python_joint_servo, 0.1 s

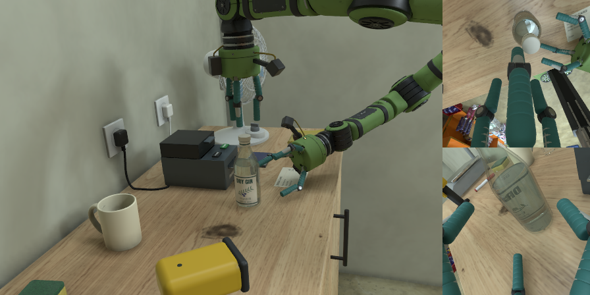R joints 39 22 -69 80 -39 -3 -96, 587 74 70, 64 75 -17, 76 -65 0, 102. L joints 103 10 -111 40 -67 88 -151, 626 137 227, 0 0 -100, 4 -100 0, 47. Torso joints 796. Camera 386 905 454, 34 -88 -34, -94 -33 -8
right.servo_j([0.683, 0.383, -1.197, 1.395, -0.673, -0.052, -1.681])
right.gripper.move(0.102)
left.servo_j([1.801, 0.182, -1.935, 0.703, -1.177, 1.540, -2.633])
left.gripper.move(0.047)
torso.move(0.796)

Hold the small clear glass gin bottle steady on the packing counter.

right.servo_j([0.715, 0.282, -1.185, 1.256, -0.684, -0.014, -1.683])
left.servo_j([1.799, 0.178, -1.935, 0.693, -1.177, 1.542, -2.639])
